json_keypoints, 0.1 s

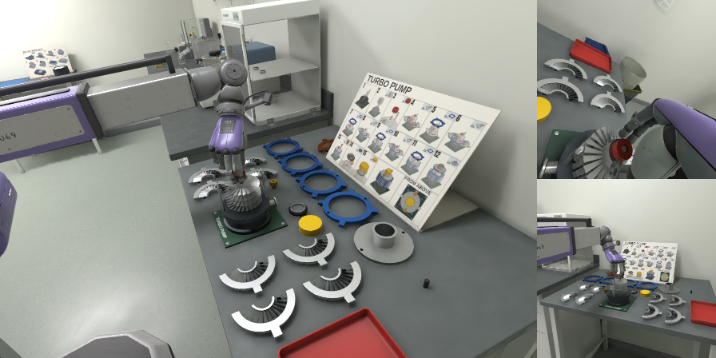R 641 -192 150, 0 0 -100, -67 -74 0, 32, tips 14 24 122, 24 71 123, 6 71 123, -9 31 76, -18 31 67. Base. Camera 401 -760 516, 41 73 -54, 83 -54 -11
{"arm": {"points": [641.1, -192.0, 269.7, 657.9, -172.6, 149.7, 623.4, -211.0, 149.7], "thumb": [14.0, 24.2, 122.2], "index": [23.6, 70.8, 122.8], "middle": [6.3, 70.9, 123.2], "ring": [-8.6, 30.5, 75.9], "little": [-17.9, 30.6, 67.1]}, "base": [0.0, 0.0, 0.000]}

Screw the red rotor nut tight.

{"arm": {"points": [641.0, -192.0, 269.7, 647.5, -167.2, 149.7, 633.3, -216.7, 149.7], "thumb": [14.3, 24.4, 122.3], "index": [23.6, 70.7, 122.8], "middle": [6.3, 71.2, 123.1], "ring": [-8.7, 31.2, 77.4], "little": [-17.8, 32.6, 70.6]}, "base": [0.0, -0.1, 0.000]}
